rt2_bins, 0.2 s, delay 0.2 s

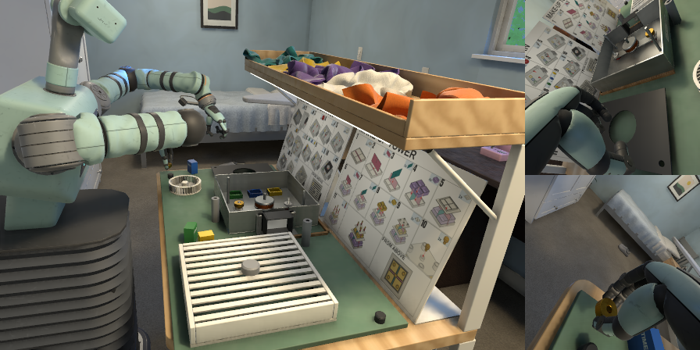R 325 309 49, 2 9 -100, 17 98 9, 20, tips 12 22 104, 18 55 105, 3 55 105. L 499 286 145, 1 0 -100, -64 77 0, 19, tips 14 -17 90, 14 -61 92, 5 -36 62. Base. Camera 296 -978 521, 27 89 -37, 96 -27 4

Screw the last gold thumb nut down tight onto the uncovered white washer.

0 153 101 141 128 128 128 239 128 131 127 128 126 128 129 127 127 128 128 128 128 128 128 194 128 128 128 128 128 128 128 128 128 128 128 128
